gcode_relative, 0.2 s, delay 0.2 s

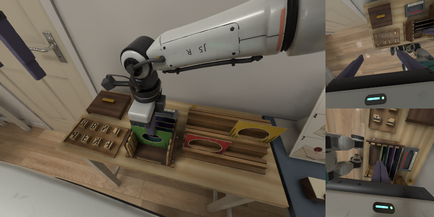R 362 128 130, 0 0 -100, 100 7 0, 1. L 315 442 337, 0 0 -100, 0 -100 0, 128. Base. Camera 144 22 521, 62 19 -76, 29 -96 0

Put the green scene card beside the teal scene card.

T1 G91 G1 X-0.1 Y0.2 Z-1.1 A0.0 B0.0 C0.0 S13.7
